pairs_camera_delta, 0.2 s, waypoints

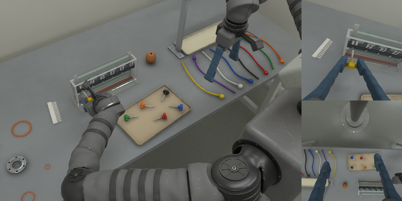R 232 -110 1064, -5 63 77, -68 54 -49, 124. L -244 -6 1301, -44 -15 88, 81 -48 33, 28. Camera 1118, 5 -63 -77

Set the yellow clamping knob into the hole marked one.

L: position x=-5 y=-5 z=+4 rotation rx=+0.1 ry=-0.2 rz=-0.2 grip=-28
